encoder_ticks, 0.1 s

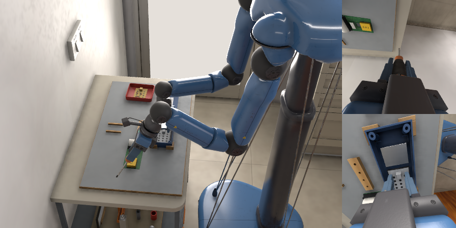R joints -21 2 95 0 -97 116, 424 -80 48, 0 0 -100, -100 8 0, 32. L joints 6 6 123 0 -100 167, 529 262 248, 48 5 -88, 10 99 11, 33. Torso joints 766. Base. Camera 376 1392 1468, 1 -74 -67, -100 -1 0
1804,2070,3133,2049,942,3369,32,2115,2115,3449,2048,907,3943,33,766,0,0,2048

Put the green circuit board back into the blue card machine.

1797,2089,3155,2049,899,3376,44,2115,2115,3449,2048,908,3943,0,766,0,0,2048
